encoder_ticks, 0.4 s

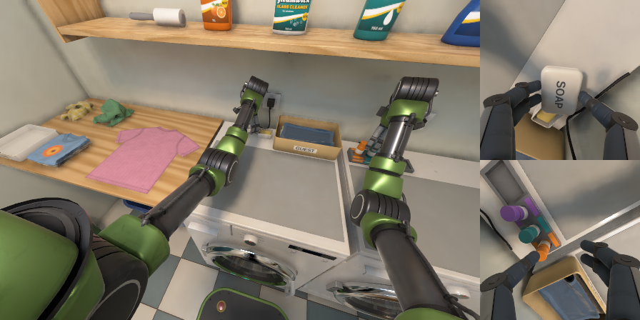R joints 8 58 77 -11 -96 -168, 748 -340 139, 0 0 -100, -90 43 0, 62, tips 0 -40 145, 12 39 146, -12 39 146. L joints -7 63 51 -22 -82 -141, 820 162 60, 1 -7 -100, 83 55 -3, 53, tips 0 35 145, 12 -35 147, -12 -35 147. Torso joints 427. Base. Camera 113 21 583, 66 19 -73, 27 -96 0
2143,2704,2927,1922,955,137,62,0,-40,145,12,39,146,-12,39,146,1968,2762,2633,1798,1118,442,53,0,35,145,12,-35,147,-12,-35,147,427,0,0,2048

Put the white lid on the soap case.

2143,2704,2927,1922,955,137,63,0,-40,145,12,39,146,-12,39,146,1951,2787,2581,1887,1191,311,38,0,24,143,12,-25,145,-12,-25,145,427,0,0,2048
